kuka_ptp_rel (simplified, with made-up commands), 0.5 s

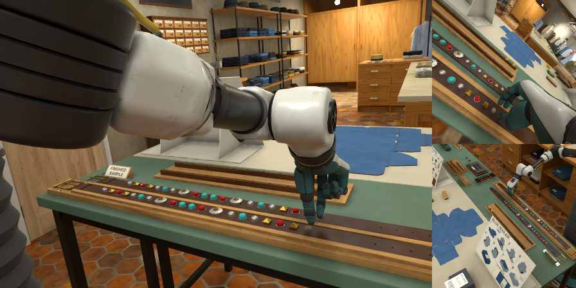R joints -18 74 94 72 -36 0, 408 -553 57, 0 0 -100, 100 7 0, 13, tips 15 34 124, 24 61 125, 6 62 125, -10 40 62, -22 39 58. Torso joints 418. Base. Camera -109 -705 343, 81 53 -27, 52 -85 -10

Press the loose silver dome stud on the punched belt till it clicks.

PTP_REL {A1 21.65, A2 -1.25, A3 -11.79, A4 8.05, A5 -19.38, A6 -14.15}
GRIP(49.3)
SET_thumb({thumb_x -0.7, thumb_y -2.1, thumb_z -0.5})
SET_index({index_x -1.4, index_y 7.8, index_z -0.4})
SET_middle({middle_x 0.1, middle_y 4.4, middle_z -0.8})
SET_ring({ring_x 0.1, ring_y 0.2, ring_z 2.8})
SET_little({little_x 0.7, little_y -0.1, little_z 1.1})
